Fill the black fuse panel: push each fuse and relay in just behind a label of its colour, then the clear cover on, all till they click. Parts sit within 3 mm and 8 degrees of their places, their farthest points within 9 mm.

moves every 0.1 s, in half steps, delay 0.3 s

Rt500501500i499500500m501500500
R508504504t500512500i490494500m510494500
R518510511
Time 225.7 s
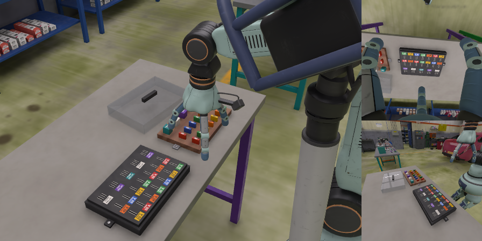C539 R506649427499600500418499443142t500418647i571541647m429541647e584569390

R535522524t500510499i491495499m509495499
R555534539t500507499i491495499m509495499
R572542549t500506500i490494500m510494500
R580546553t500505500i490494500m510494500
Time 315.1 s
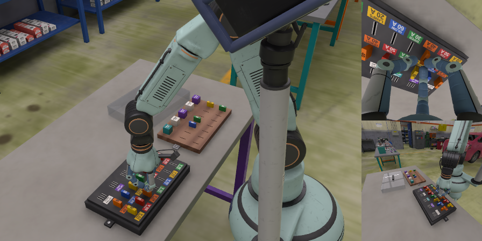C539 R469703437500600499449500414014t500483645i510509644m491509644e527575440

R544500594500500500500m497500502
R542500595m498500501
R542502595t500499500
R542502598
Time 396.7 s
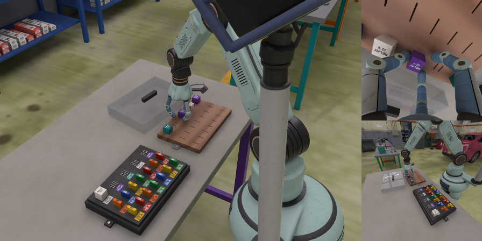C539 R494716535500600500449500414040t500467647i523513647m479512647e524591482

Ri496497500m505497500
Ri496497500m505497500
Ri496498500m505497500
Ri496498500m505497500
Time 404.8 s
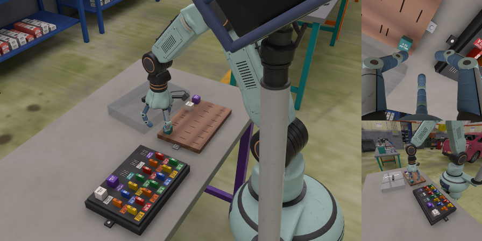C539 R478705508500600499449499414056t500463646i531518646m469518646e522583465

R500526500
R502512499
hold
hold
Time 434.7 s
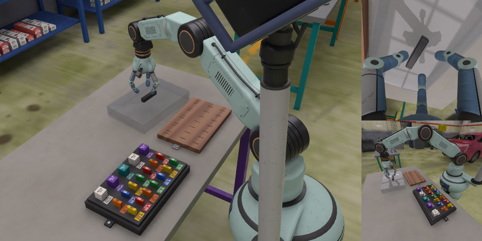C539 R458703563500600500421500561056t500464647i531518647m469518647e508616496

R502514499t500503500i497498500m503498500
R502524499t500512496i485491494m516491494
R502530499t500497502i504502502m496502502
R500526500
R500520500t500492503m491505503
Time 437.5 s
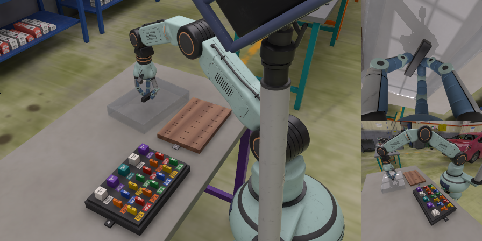C539 R459710563500600500421500561013t500472647i505502647m492504648e508618497

Ri460477448m540478451
hold
Rt500538474
hold
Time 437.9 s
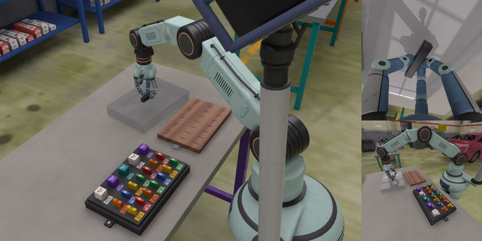C539 R459710562500600500421500561006t500477645i503502646m494502645e508618497

R500494500
R500480500
R500454500
R500428500
R501416484t500537475
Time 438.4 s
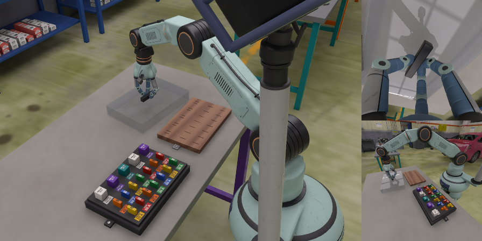C539 R459709562500600500421500561006t500477645i503502646m494503645e508617497

R502426454
R500446426500498500500
R500470404500496500500
R500484394499496498500
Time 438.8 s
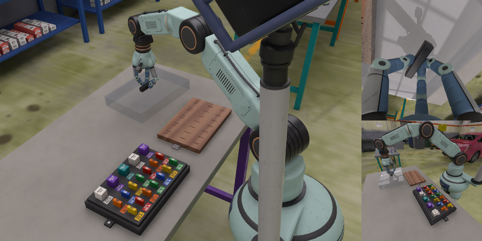C539 R459693558500600500421500561006t500477645i503502646m494503645e510608491

R500492391499496498500
R500496391497496500500
R500498391497496500500
R500498391500496500500
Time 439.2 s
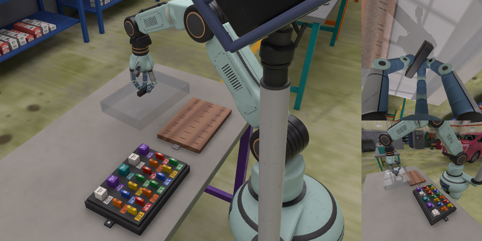C539 R458689536500600500419500559006t500477645i503502646m494503645e514593477

R500496391500496500500
R500496391497496500500
R501496393497496500500
R500498391499496498500
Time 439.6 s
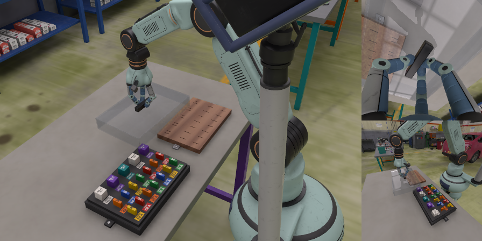C539 R458689511500600501417499556006t500477645i503502646m494503645e518584464

R499498392499496498500
R500496394497496500500
R500496394498496501500
R500498394500496500500
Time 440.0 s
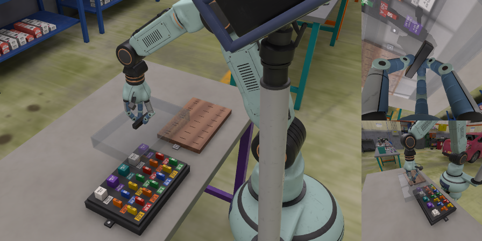C539 R458689487500600500416500554006t500477645i503502646m494503645e523579453

R500498394499496498500
R498496402
R500496421497498500500
R499498441
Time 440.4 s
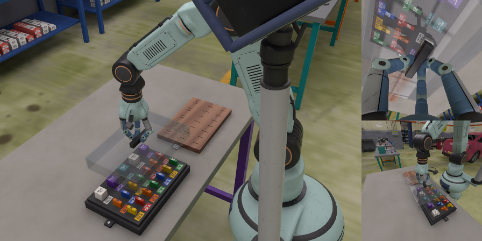C539 R458689464500600500414500551006t500477645i503502646m494503645e527575445

R499498461
R499498478
hold
hold
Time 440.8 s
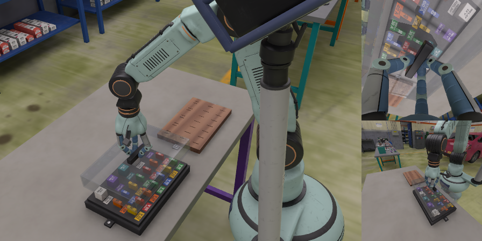C539 R458688450500600500414500551006t500477645i503502646m494503645e528574442

hold
hold
R501504502502498503500
R501514502502496506500
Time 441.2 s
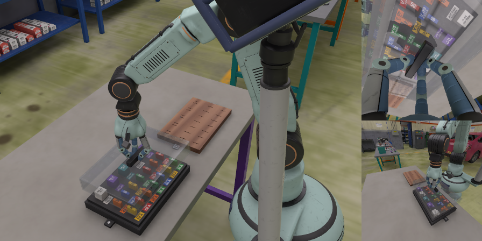C539 R458688449500600499414500551006t500477645i503502646m494503645e528574441

R501526502
R500536500
R498536501
R500534500
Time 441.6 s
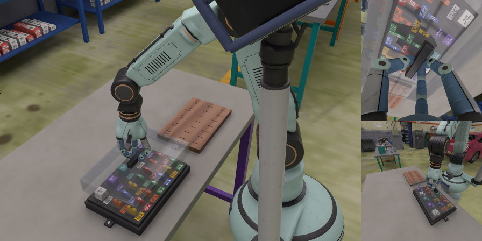C539 R458692449497600500413498549006t500477645i503502646m494503645e527575442

R502524499
R502516499
R500514500
R500516500
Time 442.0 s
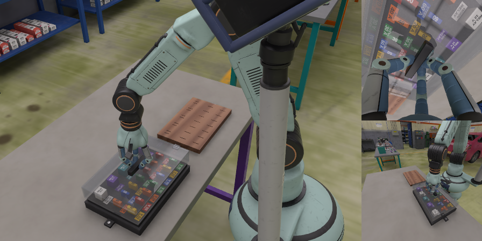C539 R458700449498600500413498549006t500477645i503502646m494503645e522577442

R500518500
R500520500
R500524500
R498530501
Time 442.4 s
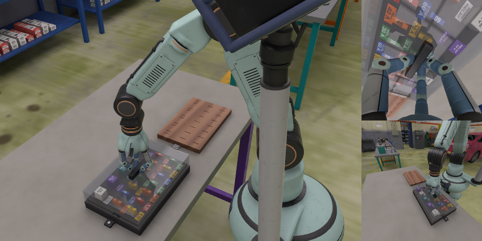C539 R458703449497600500413498549006t500477645i503502645m494502645e520578443

hold
hold
R498514501t500530483i466480465m534481466
R498500501t500511496i486492491m514493491
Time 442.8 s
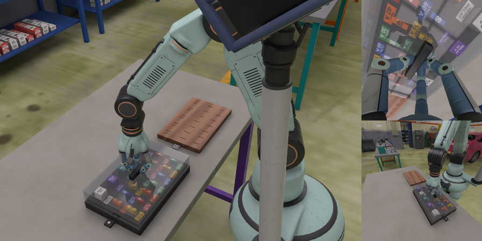C539 R458703449497600500413498549006t500477645i503502645m494502645e520578443

R498498501t500499500i501500500m499500500
R498498501501500502500t500497500i502502500m498501500
Rt500496499i504502499m497502499
R499498498t500483500i524513500m480512500
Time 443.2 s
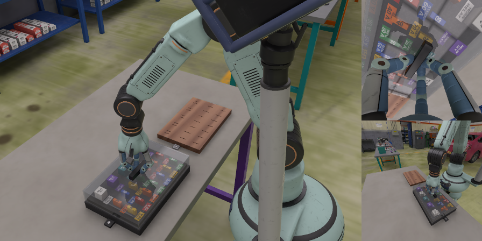C539 R458703449498600500413498549009t500475645i504502646m493503646e520578443

R500492500t500471501i531517501m472517501
R500484500t500481501i526515501
R500470500t500495500
R502454499t500506501m495504500
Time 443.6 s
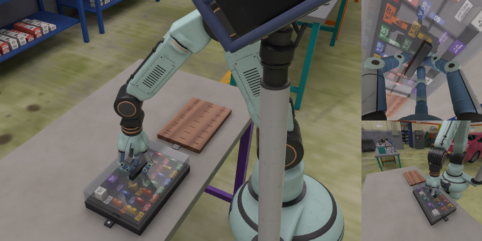C539 R458702449497600500413497549048t500457646i523513647m476513647e521577442

R504438499t500508501
R510424500t500505500i501501500
R528420497
R544422493
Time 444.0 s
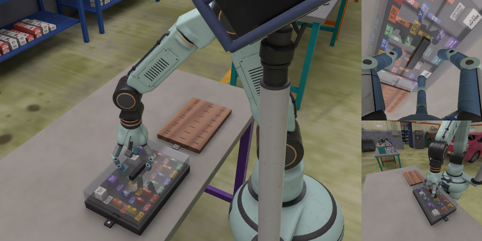C539 R458692449497600500413497549071t500454647i537521647m463521647e528575441

R553440491
R553460491
R540476493
R525486497
